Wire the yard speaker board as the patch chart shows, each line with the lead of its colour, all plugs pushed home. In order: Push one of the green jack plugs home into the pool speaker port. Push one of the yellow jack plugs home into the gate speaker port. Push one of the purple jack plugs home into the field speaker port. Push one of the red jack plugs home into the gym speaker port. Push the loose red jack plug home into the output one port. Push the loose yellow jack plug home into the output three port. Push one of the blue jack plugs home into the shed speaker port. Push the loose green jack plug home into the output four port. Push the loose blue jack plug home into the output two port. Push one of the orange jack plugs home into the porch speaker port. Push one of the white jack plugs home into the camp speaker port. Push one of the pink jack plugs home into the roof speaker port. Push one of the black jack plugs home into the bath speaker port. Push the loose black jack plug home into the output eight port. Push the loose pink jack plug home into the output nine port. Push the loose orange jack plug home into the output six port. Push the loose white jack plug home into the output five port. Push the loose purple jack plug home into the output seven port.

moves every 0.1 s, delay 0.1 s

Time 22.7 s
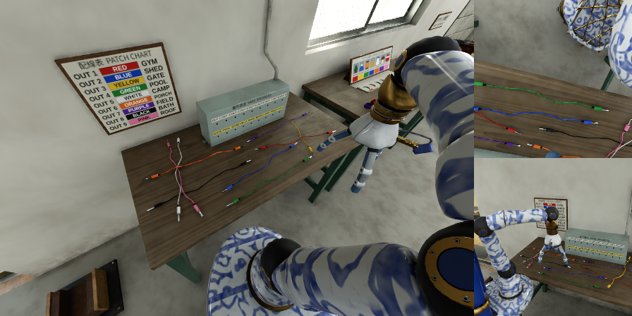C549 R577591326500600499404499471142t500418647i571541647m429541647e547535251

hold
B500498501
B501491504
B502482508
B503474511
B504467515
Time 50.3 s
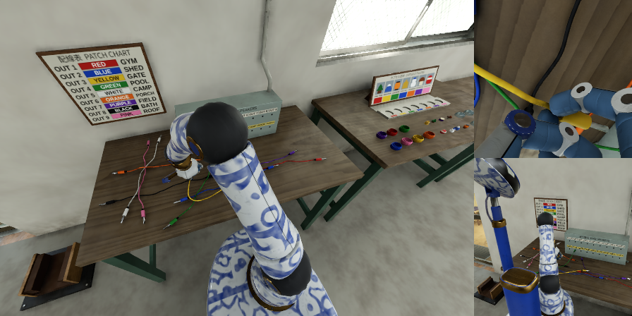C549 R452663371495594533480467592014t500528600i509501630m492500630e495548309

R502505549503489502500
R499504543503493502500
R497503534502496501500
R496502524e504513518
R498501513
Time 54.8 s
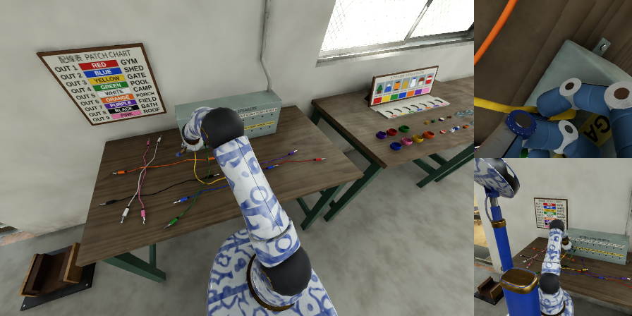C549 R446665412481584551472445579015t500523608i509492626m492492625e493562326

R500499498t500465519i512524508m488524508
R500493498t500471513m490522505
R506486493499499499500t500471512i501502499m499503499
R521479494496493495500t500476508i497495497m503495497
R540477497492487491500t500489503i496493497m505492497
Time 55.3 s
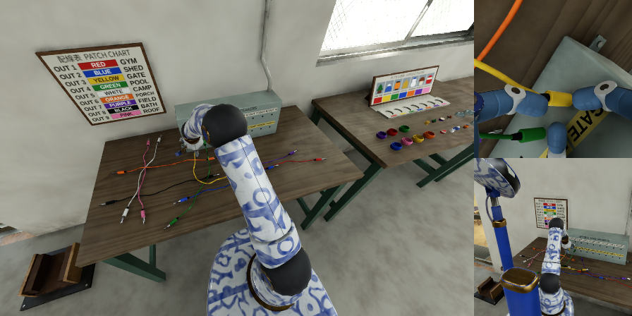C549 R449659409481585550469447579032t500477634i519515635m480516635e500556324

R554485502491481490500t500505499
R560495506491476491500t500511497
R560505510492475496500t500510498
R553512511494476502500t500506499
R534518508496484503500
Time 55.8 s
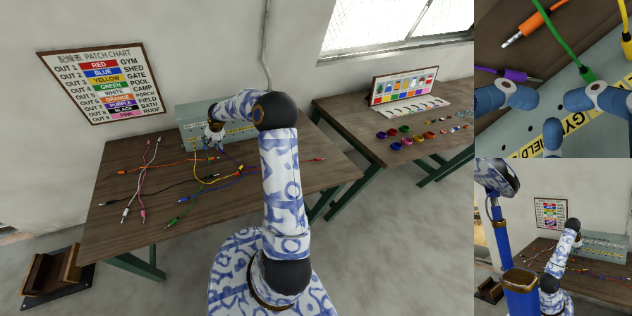C549 R477655411477593529435463566022t500480633i516509633m484509633e531558333

R515521504498493502500
R502515500
hold
hold
hold
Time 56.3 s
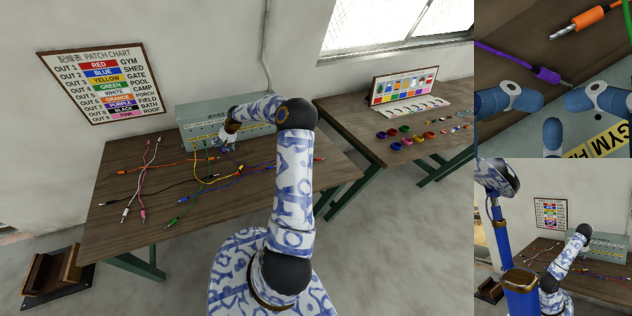C549 R483662412471593524429462560020t500482633i516509633m484509633e536563336

Rt500507503
Rt500512503
Rt500518495
Rt500521487
Rt500520486
Rt500519484
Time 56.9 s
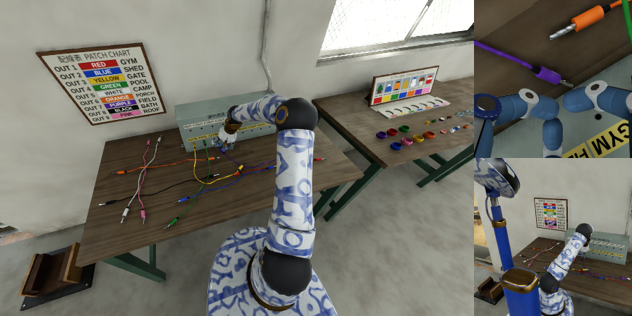C549 R483662412471593524429462560011t500504627i516509633m484509633e536563336

Rt500517482
Rt500515482
Rt500510486
hold
hold
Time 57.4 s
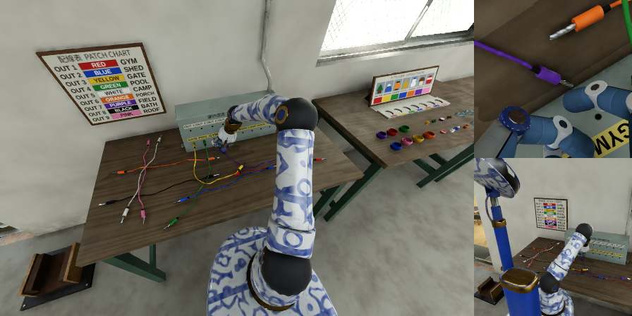C549 R483662412471593524429462560026t500527603i516509633m484509633e536563336

R502510497500502500500
R504520494499503499500t500501500
R503524494499503499500t500500501
R502524495500503499500t500500501
R502521497500502499500t500500501
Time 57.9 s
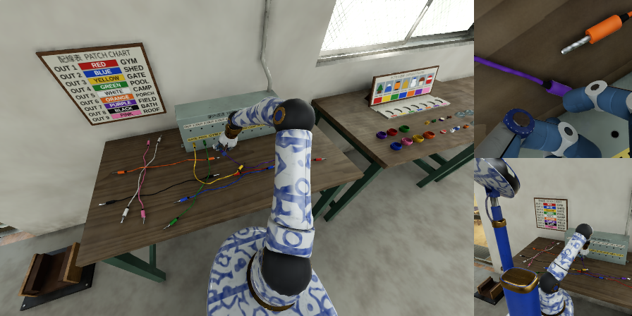C549 R484671410473593524431464563027t500528602i516509633m484509633e534565338

R501516499
R500509500t500500498
hold
hold
hold
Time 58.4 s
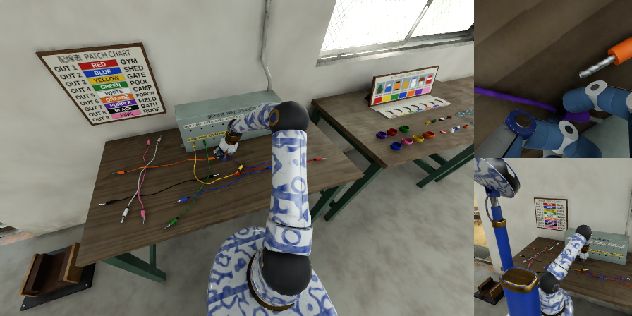C549 R485676410474593524432464564027t500528600i516509633m484509633e533567339

Ri492496502m508496502
Rt500500501i490494497m510494497
Ri489494495m511494495
Rt500500502i488493492m512493492
Ri487494490m513495490
Ri487496491m513497491
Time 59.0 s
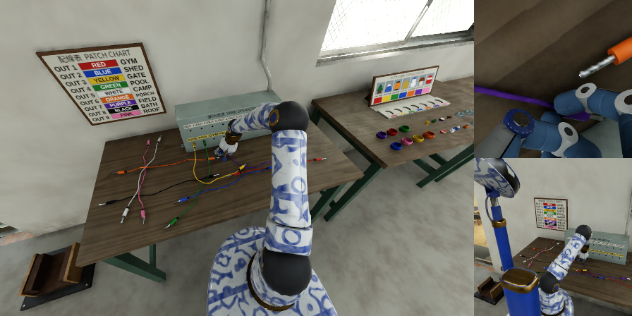C549 R485676410474593524432464564017t500528601i510504632m490503632e533567339

Rt500500499i489497492
Rt500500498m509499494
hold
hold
Rt500476525i503504504m497505504
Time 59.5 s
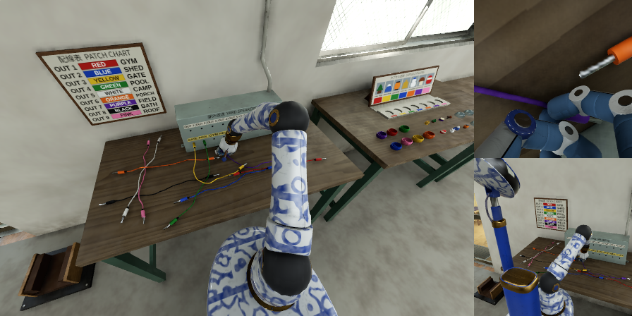C549 R485676410474593524432464564011t500528600i506501629m494500629e533567339

R500499500t500459531i508507503m492508504
R500498500t500457527i510508503m490509503
R500497500t500472513m492506501
R500491500t500486505
R500482501m499501500
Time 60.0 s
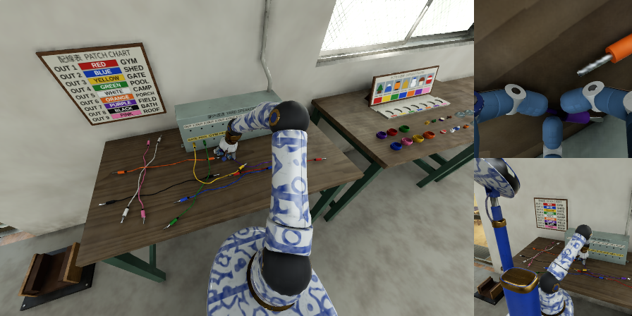C549 R485674410474593524432464564019t500483632i515508633m484509632e534566339

R499474505e506493494
R497473510500500501500e506496496
R497485513501500501500
R497499511501500501500
R498504506
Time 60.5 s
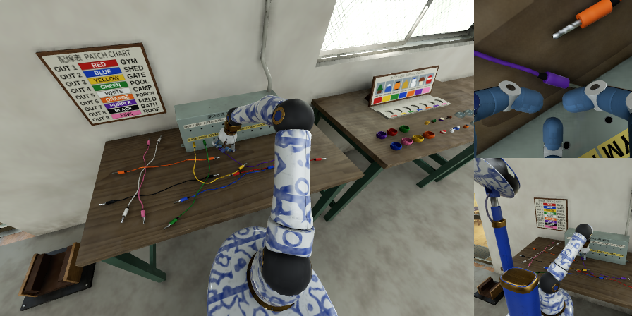C549 R483665414473593525432463563020t500482632i516509633m484509632e535564337

hold
hold
Rt500506504
Rt500510505
Rt500516497
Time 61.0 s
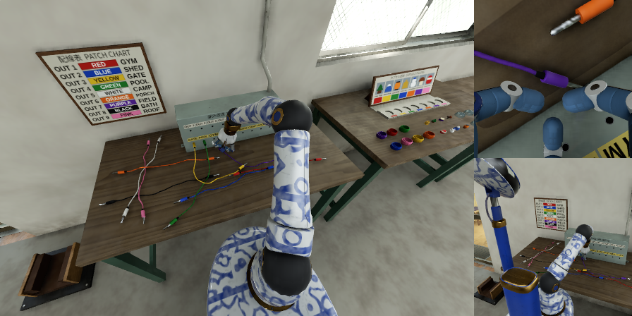C549 R483666415473593525432463563017t500486636i516509633m484509632e535565338

Rt500521487
Rt500521486
Rt500519484
Rt500517483
Rt500516482
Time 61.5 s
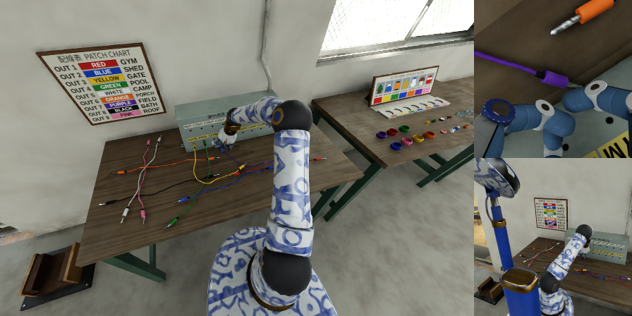C549 R483666415473593525432463563019t500516617i516509633m484509632e535565338

Rt500512485
hold
hold
R501507497500498500500
R502515493500496499500
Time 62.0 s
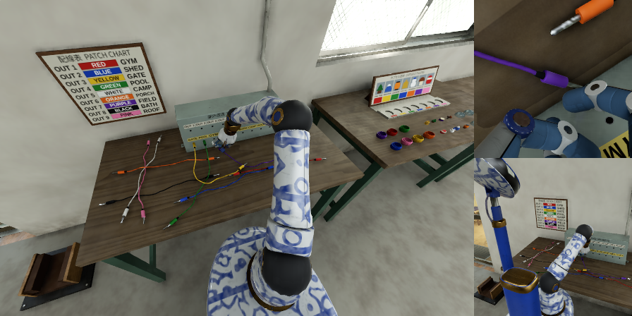C549 R483667415472593525431463563027t500528602i516509633m484509632e535566339

R503518493499496499500t500500501
R502518495499497500500
R501517497500498500500
R500513498t500500498
R500507499
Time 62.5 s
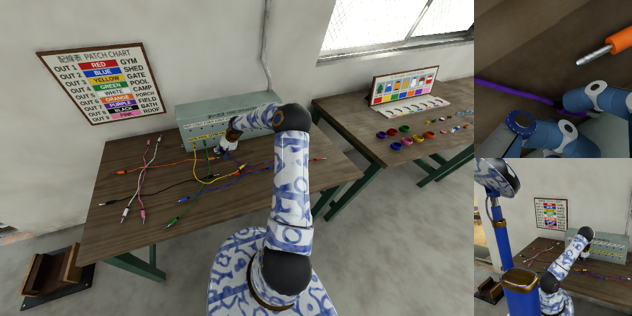C549 R484676412472593523428464559027t500528602i516509633m484509632e536569341

hold
hold
hold
Rt500500501i492496502m507496502
Ri491495499m509495499
Rt500500502i489494495m511494496
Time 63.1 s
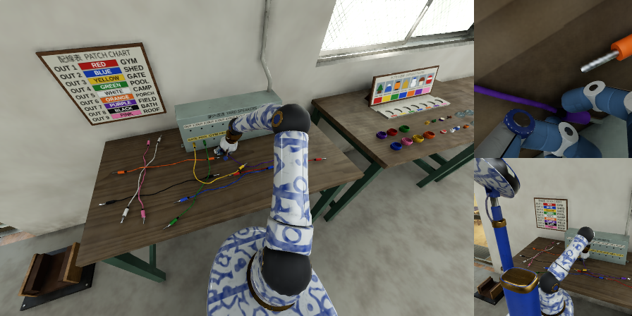C549 R484677412472593523428464559020t500528601i511506634m488507634e536570341

Ri488493491m512493492
Ri488493490m512493490
Rt500500498i487495488m513495488
Ri486498489m514497489
Rm514499490
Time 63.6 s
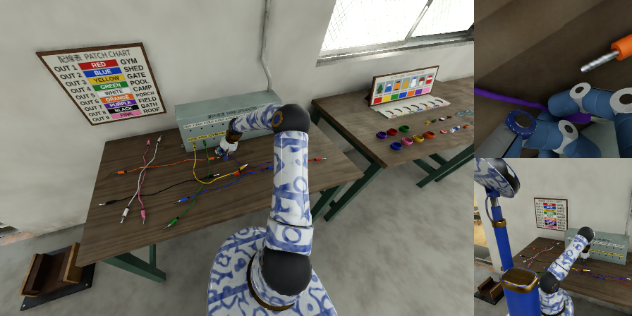C549 R484677412472593523428464559014t500528601i508500629m492500630e536570341

Ri487500491
hold
hold
R501492497
R502483494500501500500
R503481492500506500500
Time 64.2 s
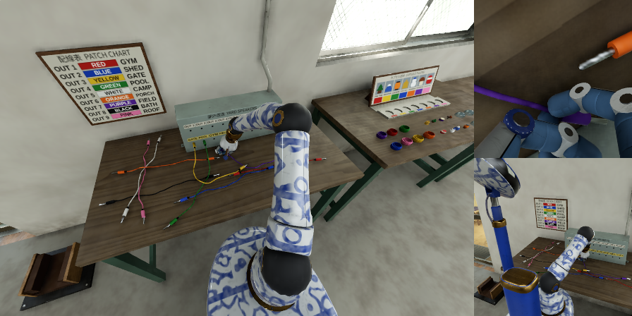C549 R485673411472593524429464560014t500528600i508500629m492500630e536567339

R504483493500511501500
R504488495500513501500
R505493498500514500500
R504496499500515500500
R504497498500515500500
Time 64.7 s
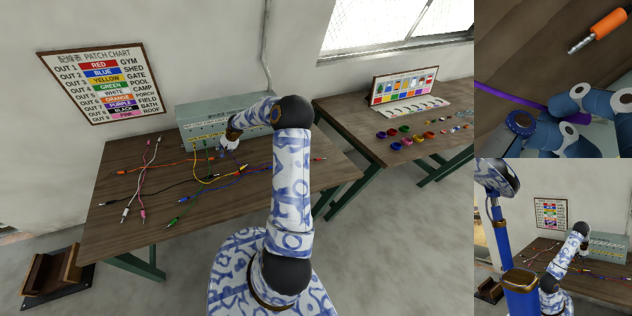C549 R487668409478593530445463575014t500528600i508500629m492500630e531559333

R504496498500514500500
R504496499500514500500
R503497499500513500500
R502497499501510500500
R502498500501506500500
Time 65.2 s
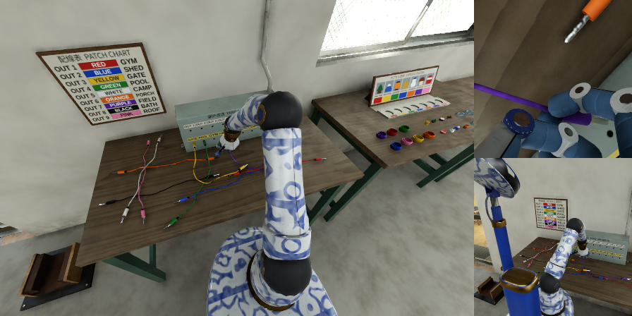C549 R489666408486593535466463586014t500528600i508500629m492500630e523555329

R501500500500502500500
R500500500
hold
hold
hold
R499498504497502499500
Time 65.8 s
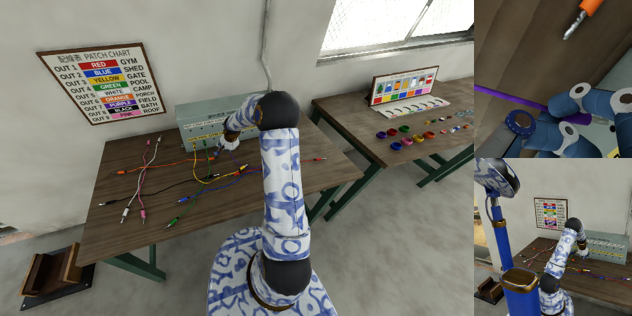C549 R490666408487593535467463587014t500528600i508500629m492500630e522555329

R497495508495505498500
R496494509494506498500
R497495508494505499500
R499499509497503499500
R501503509
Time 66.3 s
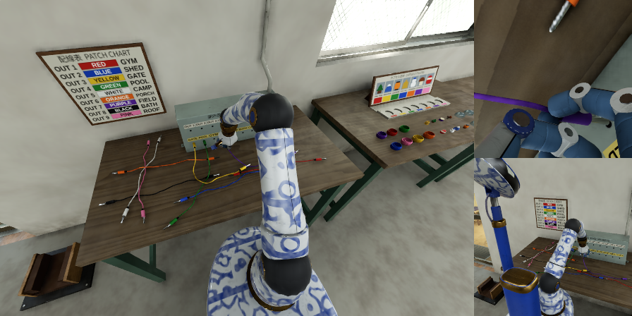C549 R488664412491596528473471592014t500528600i508500629m492500630e520558332

R501503507
R501502507
R499500506
R497498505
hold
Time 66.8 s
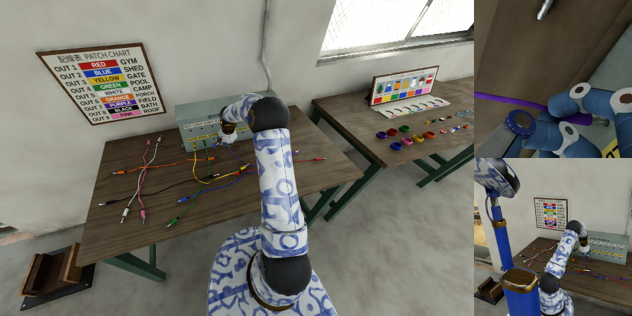C549 R488665416492596527474472592014t500528600i508500629m492500630e519561335

hold
hold
R499500505504500501500
R497500509507500502500
R495499512509500503500
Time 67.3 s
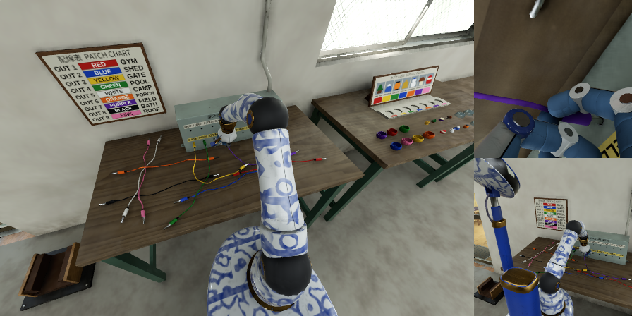C549 R488665418491595531474468591014t500528600i508499629m492499629e519561335

R495499514510500503500
R495499514510500503500
R494500516510500503500
R494501516510500503500
R495500514509500503500
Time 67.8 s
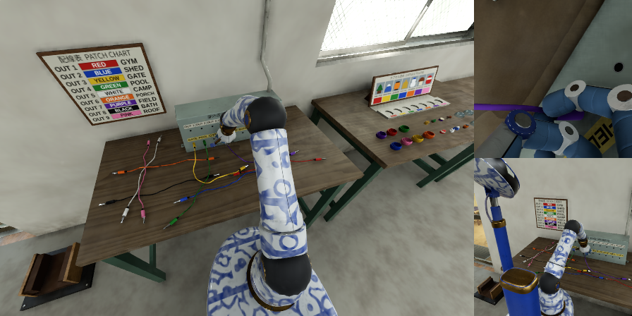C549 R486665424487588546476452584016t500528600i508494626m492494626e516561334

R495499512506500502500t500500501
hold
Rt500500502m509505498
Ri491506499
R497500508t500489514i499512509m502512509
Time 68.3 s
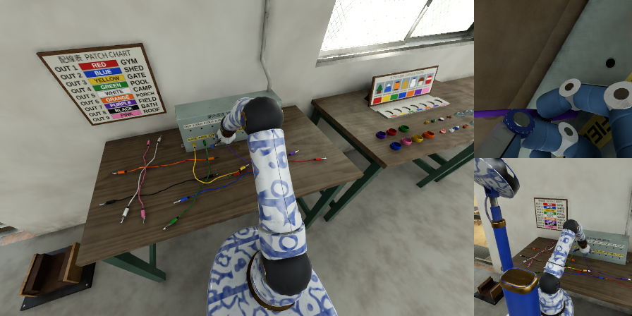C549 R485665426485584552477446581020t500528602i508490623m491491623e515560334

R498500503t500462529i506519512m496518511
R500501499t500459527i512525513m490524512
R500502498i513526510m488525510
R502505497t500471515i507517503m491526506
R503497494t500472513i500501499m498509501
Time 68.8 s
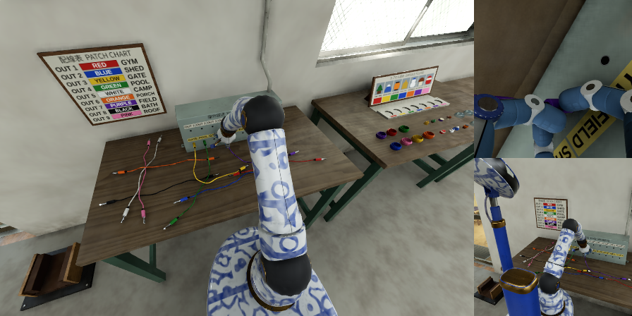C549 R485663424485584553477445580015t500498623i518513636m482511635e516558331

R504485492499499500500t500473512i497494497m503497498
R506480487496492499500t500479508i497493497m505492497
R508480481492483498500i498496498
R509488479490477497500t500507498
R508496478490474496500t500514496
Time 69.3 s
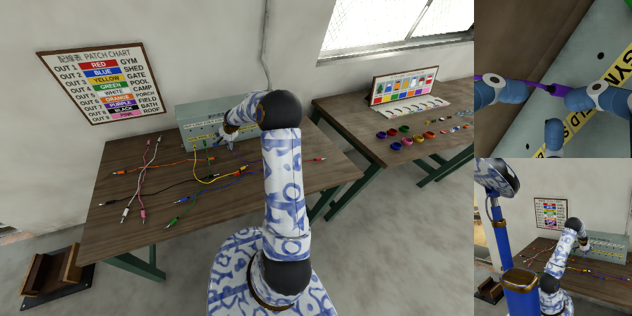C549 R488655417479588543462453580031t500467637i516509633m484510633e531553328

R508501477491472495500
R508502477492471495500t500507498
R507502477493470495500
R507502477495470495500
R507503476497469496500e522509502
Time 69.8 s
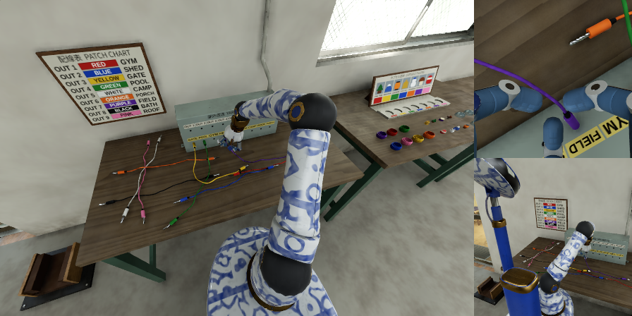C549 R492655403472595516422467553021t500481633i516509633m484509633e544557330

R507503475498469498500
R508502476499469499500
R507502476500468500500
R507503476500468502500
R507504477500469504500
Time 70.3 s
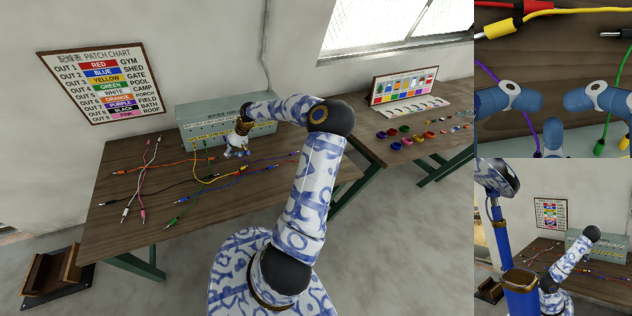C549 R495656389469595498405469500021t500482633i516509633m484509633e556561329

R507509478499470505500
R506515481499473504500
R504521488500483503500
R501522494500492501500
R500514498
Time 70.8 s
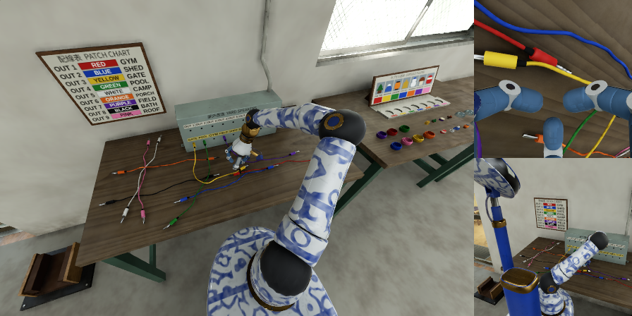C549 R498664379466593484417463459021t500482633i516509633m484509633e563569332

hold
hold
hold
Rt500507503
Rt500512504
Rt500517496
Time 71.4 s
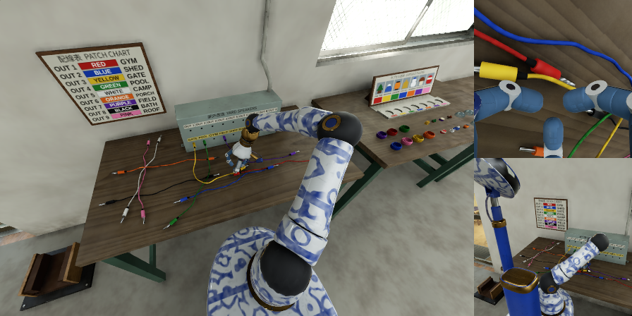C549 R498666379467593483417463458019t500485634i516509633m484509633e563569333

Rt500521487
Rt500521486
Rt500519484
Rt500517482
Rt500515481
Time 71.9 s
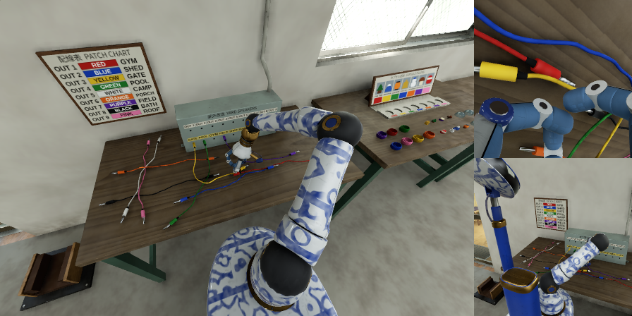C549 R498666379467593483417463458018t500515619i516509633m484509633e563569333

Rt500511486
hold
hold
R508503505
R515507510
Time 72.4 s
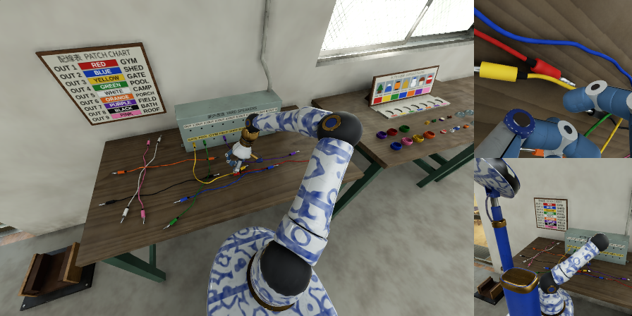C549 R498666379467593483417463458027t500528602i516509633m484509633e564570333

R519509512499499501500t500500501
R520510512
R518512511
R513513508
R507513504t500500498
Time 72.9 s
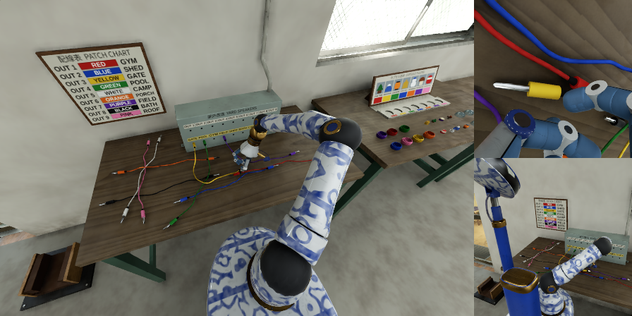C549 R508672385466592482418462458027t500528603i516509633m484509633e567577335

R502511502
R496508504
R491504508e495508508
R488499510e493507508
R488495508t500500501
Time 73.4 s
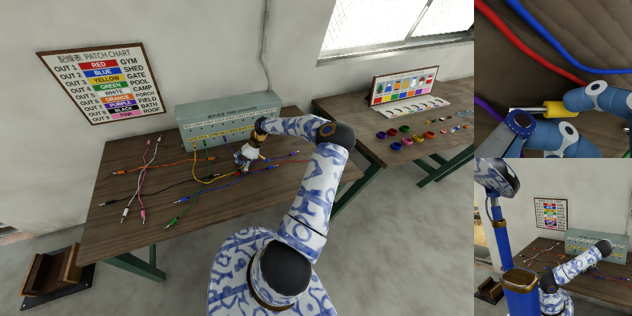C549 R507676388466592482418462458027t500528601i516509633m484509633e565581338

R492487500
R495480491t500500502
R493481484t500500501
R488486480
R487490480500501500500t500500498
